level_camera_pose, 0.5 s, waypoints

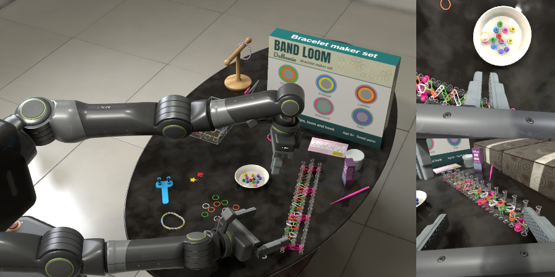R 109 1087 991, 79 26 56, 58 -1 -82, 110. L 145 1061 1172, -13 99 -7, 0 7 100, 10. Camera 1123, -2 63 77, 100 3 0
R527772498579526556558499418110 L536765543487599493500507600010

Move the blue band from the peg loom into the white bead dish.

R527772498579526556558500418110 L549764532519598493513504599039
